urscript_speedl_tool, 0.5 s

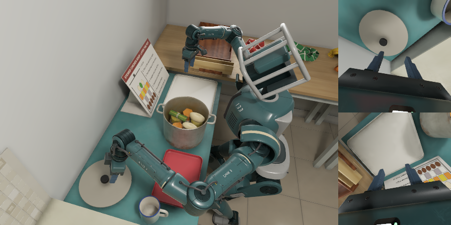R 135 750 1065, -1 100 0, -53 -1 -85, 57. L -200 815 437, -32 95 -7, 18 -1 -98, 58. Base. Camera 985, 2 73 69, 100 -3 0

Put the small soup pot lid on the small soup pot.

speedl(in_tool([0.000, 0.000, 0.000, 0.00, 0.00, 0.00]), a=5) # right
rq_move(122) # right
speedl(in_tool([-0.049, -0.085, 0.140, 0.09, 0.12, 0.31]), a=5) # left
rq_move(120) # left
set_base([0.000, 0.000, 0.000])
